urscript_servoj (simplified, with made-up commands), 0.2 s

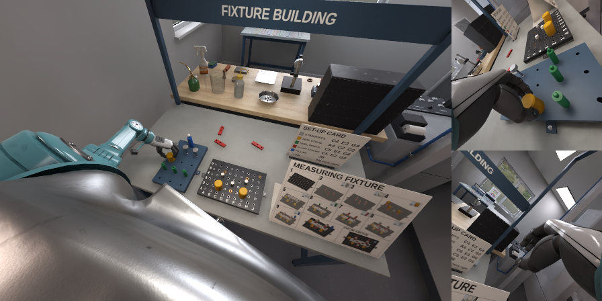R joints 28 52 -20 133 18 -72 46, 499 -276 448, 56 0 -83, 83 0 56, 26, tips 15 26 125, 24 67 125, 6 67 126. L joints 5 45 13 45 85 -72 -98, 313 558 64, 0 0 -100, -71 70 0, 31, tips 15 -23 125, 24 -69 126, 6 -69 126. Torso joints 533. Base. Head 34 52. Camera 80 42 724, 51 35 -79, 56 -83 0
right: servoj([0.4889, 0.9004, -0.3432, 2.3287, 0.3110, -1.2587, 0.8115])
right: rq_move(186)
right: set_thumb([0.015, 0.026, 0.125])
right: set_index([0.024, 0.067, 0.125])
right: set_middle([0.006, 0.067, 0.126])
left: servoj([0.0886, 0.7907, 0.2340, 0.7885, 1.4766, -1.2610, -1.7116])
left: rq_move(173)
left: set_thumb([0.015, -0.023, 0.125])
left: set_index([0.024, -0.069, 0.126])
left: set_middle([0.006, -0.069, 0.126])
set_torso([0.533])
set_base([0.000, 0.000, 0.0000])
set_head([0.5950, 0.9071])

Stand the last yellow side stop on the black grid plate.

right: servoj([0.4879, 0.9012, -0.3423, 2.3301, 0.3112, -1.2589, 0.8121])
right: set_middle([0.006, 0.067, 0.125])
left: servoj([0.0460, 0.8038, 0.2540, 0.8619, 1.4838, -1.2708, -1.6626])
left: rq_move(212)
left: set_thumb([0.015, -0.031, 0.123])
left: set_index([0.024, -0.064, 0.124])
left: set_middle([0.006, -0.063, 0.124])
set_base([0.000, 0.000, -0.0004])
